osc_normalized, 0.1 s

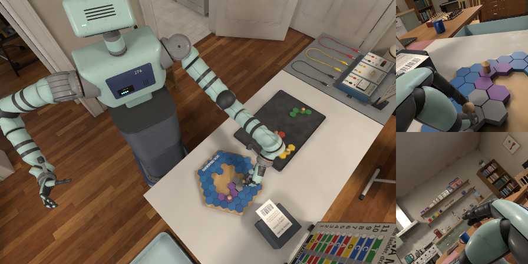R 335 -422 147, 58 80 13, 77 -59 22, 81, tips 13 -10 103, 18 89 104, 3 90 105. L 626 238 41, -23 -42 -88, -86 50 -1, 4, tips 13 -27 104, 13 -49 106, 6 -37 55. Base. Camera 795 -47 930, -47 22 -85, 48 87 -4

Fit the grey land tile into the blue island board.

[0.000, 0.000, 0.000, 0.000, 0.000, 0.000, -1.00, 0.000, 0.000, 0.000, 0.000, 0.000, 0.000, 0.000, 0.000, 0.000, 0.000, 0.000, -0.005, 0.000, 0.000, 0.000, 1.00, 0.000, 0.000, 0.000, 0.000, 0.000, 0.000, 0.000, 0.000, 0.000, 0.000, 0.000, 0.000]
